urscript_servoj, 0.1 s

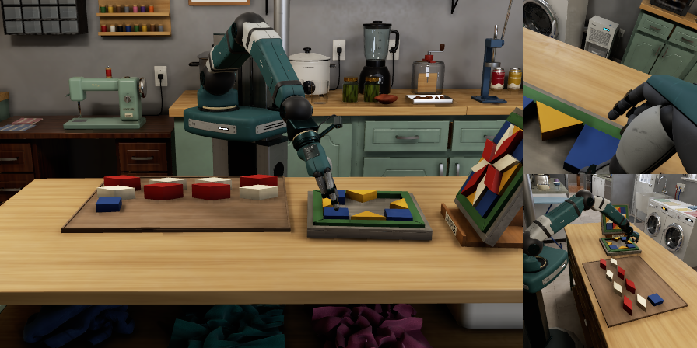R joints -60 55 71 11 36, 406 670 74, -22 34 -92, 85 53 0, 45, tips 15 5 124, 15 88 125, 6 43 74. Torso joints 653. Base. Camera 1538 1348 506, -76 -60 -27, -62 79 -1
servoj([-1.0508, 0.9631, 1.2409, 0.1894, 0.6332])
rq_move(134)
set_thumb([0.015, 0.005, 0.124])
set_index([0.015, 0.088, 0.125])
set_middle([0.006, 0.043, 0.074])
set_torso([0.653])
set_base([0.000, 0.000, 0.0000])

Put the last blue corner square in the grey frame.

servoj([-1.0512, 0.9552, 1.2410, 0.1973, 0.6334])
set_base([0.000, 0.000, 0.0002])
